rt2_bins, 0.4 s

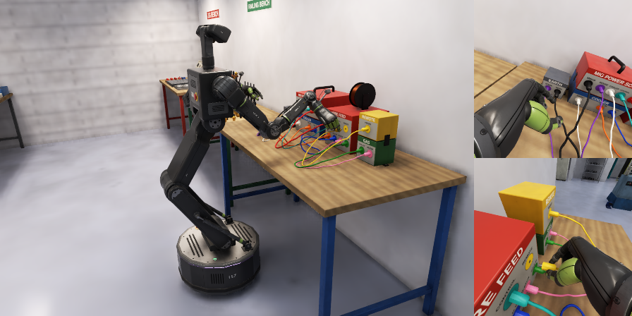R 625 -292 941, 52 -3 -86, -6 -100 0, 3, tips 13 34 125, 15 60 126, 6 46 63, -10 43 55, -22 42 50. L 461 353 1026, 41 -66 -63, -85 -53 -1, 18, tips 15 -23 124, 16 -70 125, 6 -43 74, -10 -40 66, -22 -39 59. Base. Camera -479 -1788 1457, 31 89 -34, 94 -35 -5

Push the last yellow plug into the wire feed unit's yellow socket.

0 141 128 128 128 125 122 255 127 127 128 128 128 128 128 128 128 128 128 128 128 128 128 128 128 128 128 128 128 206 128 128 128 128 128 128 128 128 128 128 128 128 128 128 128 128 128 128
